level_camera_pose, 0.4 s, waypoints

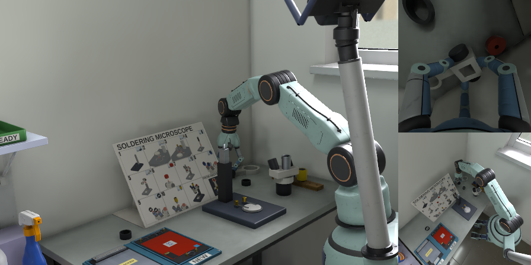R 90 624 1940, -6 100 6, -87 -8 49, 50, tips 0 -31 146, 29 16 146, -30 18 146. Base. Camera 673, -1 24 97, 100 4 0
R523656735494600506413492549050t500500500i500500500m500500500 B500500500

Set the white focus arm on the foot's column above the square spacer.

R523649733494600505413492549035t500530486i461479475m539477476
